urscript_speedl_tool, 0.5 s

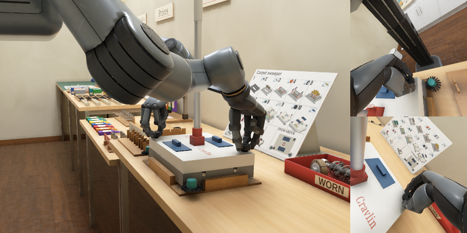R 171 210 870, 0 100 -1, 72 0 70, 22, tips 16 28 123, 25 65 125, 6 66 125, -13 42 57. L -60 211 1027, 0 100 0, 70 0 71, 21, tips 17 -28 123, 25 -64 125, 6 -66 124, -13 -42 57. Base. Camera 1130, 0 16 99, 100 0 0

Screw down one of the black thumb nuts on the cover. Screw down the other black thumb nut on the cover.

speedl(in_tool([-0.002, 0.000, 0.001, 0.01, -0.01, -1.23]), a=5) # right
rq_move(177) # right
set_thumb([-0.002, -0.022, 0.002]) # right
set_index([0.000, 0.016, 0.002]) # right
set_middle([0.000, 0.017, 0.003]) # right
set_ring([0.000, 0.000, 0.000]) # right
speedl(in_tool([0.002, -0.004, 0.000, -0.01, 0.00, -1.23]), a=5) # left
rq_move(180) # left
set_thumb([-0.001, 0.021, 0.005]) # left
set_index([0.000, -0.014, 0.003]) # left
set_middle([0.000, -0.013, 0.003]) # left
set_ring([0.000, 0.003, 0.000]) # left
set_base([0.000, 0.000, 0.000])
